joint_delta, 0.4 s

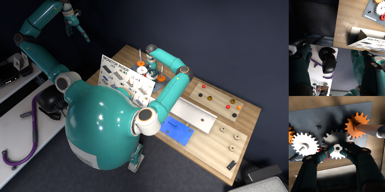R joints 101 35 -82 83 -87 81 -2, 501 -19 911, 1 0 -100, -31 -95 0, 12, tips 0 -15 145, 12 14 146, -12 14 146. L joints 148 104 -102 104 -61 115 -58, 332 410 1216, -1 -1 -100, 0 -100 1, 126, tips 0 75 145, 12 -74 147, -12 -74 147. Torso joints 465. Base. Camera -222 -386 1876, 46 28 -84, 48 -88 -3

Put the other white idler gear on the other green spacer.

R493497496499493493500488t500514494i500488496m500489496 B500500500
